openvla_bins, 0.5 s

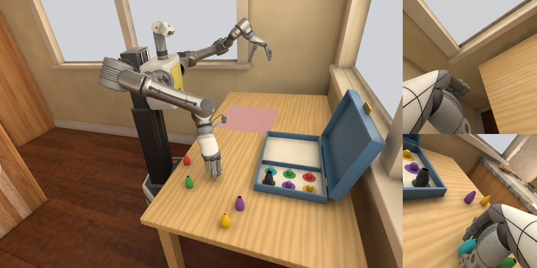R 53 143 867, 9 86 50, 15 49 -86, 23, tips 15 30 134, 25 67 135, 6 70 135, -11 44 70. L 384 -496 1471, 9 86 51, -98 0 18, 104, tips 9 10 133, 25 -112 135, 6 -113 135, -11 -113 131. Base. Camera 601, -9 -86 -51

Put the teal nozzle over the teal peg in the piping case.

157 81 101 126 118 122 16 129 134 126 127 124 127 128 124 126 128 128 124 128 128 129 128 128 128 255 128 128 128 128 128 128 128 128 128 128 128 128 128 128 128
